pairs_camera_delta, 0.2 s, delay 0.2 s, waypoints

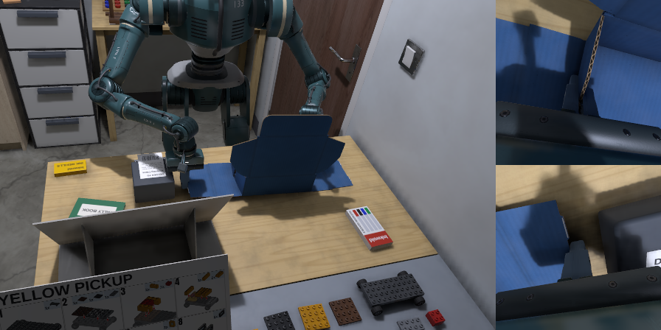R -203 61 1277, -11 79 61, -96 8 -27, 0. L 195 32 1381, -5 96 28, -95 4 -32, 3. Base. Camera 926, 12 -74 -66

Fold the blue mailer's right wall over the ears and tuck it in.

R: position x=+18 y=-21 z=-20 rotation rx=+1.0 ry=+6.2 rz=-8.0 grip=+1 | L: position x=+0 y=+11 z=+12 rotation rx=+1.3 ry=+1.5 rz=-2.1 grip=-2 | base forward=-1 left=+0 turn_left=+0.0
